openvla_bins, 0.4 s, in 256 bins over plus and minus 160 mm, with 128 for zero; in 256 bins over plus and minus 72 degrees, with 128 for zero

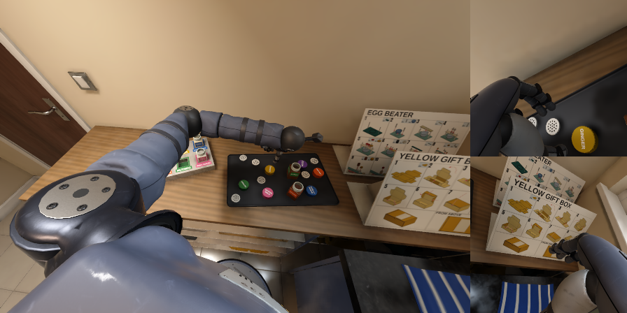R 498 178 194, 0 64 77, 55 -64 53, 96, tips 15 -12 123, 21 106 124, 4 106 125, -13 107 122, -28 104 102. L 160 -8 668, -1 64 77, 14 76 -63, 47, tips 15 -15 125, 24 -78 126, 6 -78 125, -10 -41 66, -22 -39 59. Base. Head 34 50. Camera 633, 0 -64 -77

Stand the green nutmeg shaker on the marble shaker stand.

128 128 128 128 128 128 255 128 128 128 128 128 128 128 128 128 128 128 128 128 128 128 196 148 122 128 129 130 127 128 128 128 128 128 128 128 128 128 128 128 128 128 128 128 128 128 128 128 128
